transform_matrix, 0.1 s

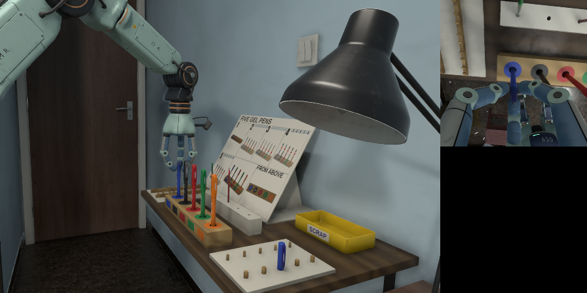R 505 105 128, 0 1 -100, -60 -80 0, 16, tips 0 -16 147, 14 8 147, -13 8 147. Base. Camera 31 -698 309, 60 79 -13, 79 -61 2
matrix: 0.802 -0.598 -0.005 0.505 -0.598 -0.802 0.006 0.105 -0.007 -0.002 -1.000 0.128; gripper: 0.016; thumb: 0.000 -0.016 0.147; index: 0.014 0.008 0.147; middle: -0.013 0.008 0.147
base: 0.000 0.000 0.000

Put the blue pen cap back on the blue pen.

matrix: 0.802 -0.598 -0.005 0.505 -0.598 -0.802 0.006 0.105 -0.007 -0.002 -1.000 0.138; gripper: 0.019; thumb: 0.000 -0.019 0.147; index: 0.016 0.010 0.147; middle: -0.016 0.009 0.147
